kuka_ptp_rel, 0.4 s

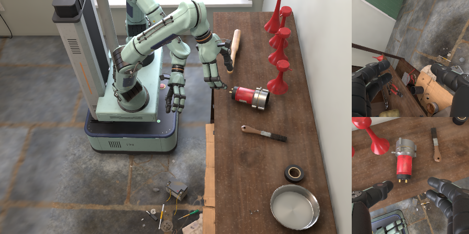R joints 46 9 65 48 -90 130 59, 508 -469 1037, 42 -15 -89, -38 -92 -2, 72, tips 0 -48 177, 15 46 178, -15 46 178. L joints -83 41 -38 126 -57 -59 91, 285 -324 637, -11 -85 -51, -45 50 -74, 85, tips 0 55 176, 15 -52 178, -15 -53 178. Torso joints 72. Camera 428 -1409 2081, -7 58 -81, 100 5 -5

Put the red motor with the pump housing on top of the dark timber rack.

R: PTP_REL {A1 -0.52, A2 0.14, A3 -0.26, A4 -0.40, A5 -0.58, A6 0.49, A7 -0.41}
R: GRIP(72.3)
L: GRIP(85.5)
